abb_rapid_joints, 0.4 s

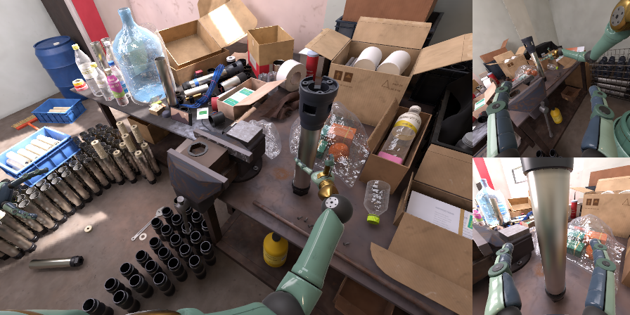R joints 15 40 40 75 88 -43 31, 446 -545 932, 99 -9 -5, -9 -100 0, 83, tips 0 -50 96, 0 49 97. L joints 38 33 -3 112 -60 80 -151, 363 96 1058, -4 -100 -7, -93 6 -35, 83, tips 0 50 96, 0 -49 97. Torso joints 313. Camera 6 -299 1425, 71 -4 -71, -14 -99 -8
T_ROB_R: MoveAbsJ [15.4,40.2,39.9,74.7,88.2,-42.6,31.1], vmax, fine, tool0;
T_ROB_R: g_MoveTo 83.2;
T_ROB_R: Set_thumb [0.0,-49.6,96.4];
T_ROB_R: Set_index [0.0,49.1,96.8];
T_ROB_L: MoveAbsJ [38.2,33.4,-2.6,112.3,-60.2,80.4,-151.2], vmax, fine, tool0;
T_ROB_L: g_MoveTo 83.2;
T_ROB_L: Set_thumb [0.0,49.7,96.4];
T_ROB_L: Set_index [0.0,-49.4,96.7];
Set_torso [312.8];

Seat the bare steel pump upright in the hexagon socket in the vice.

T_ROB_R: MoveAbsJ [30.6,41.3,31.1,59.3,88.4,-41.3,23.1], vmax, fine, tool0;
T_ROB_R: Set_thumb [0.0,-49.5,96.5];
T_ROB_R: Set_index [0.0,49.0,96.9];
T_ROB_L: MoveAbsJ [38.1,33.4,-2.6,112.4,-60.1,80.4,-151.1], vmax, fine, tool0;
